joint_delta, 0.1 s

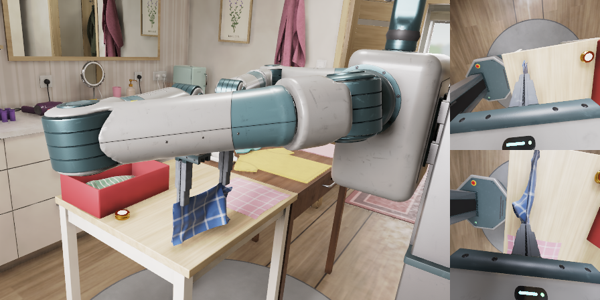R joints 86 9 -93 114 -95 88 15, 439 68 142, -1 1 -100, 100 -1 -1, 1. L joints 78 53 -84 133 83 -93 -11, 440 246 139, 0 0 -100, 100 -1 0, 2. Torso joints 722. Base. Camera -111 859 534, 55 -78 -30, -80 -59 7

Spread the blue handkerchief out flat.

R500500500500500500500499 L500500500500500500500498 B500500500
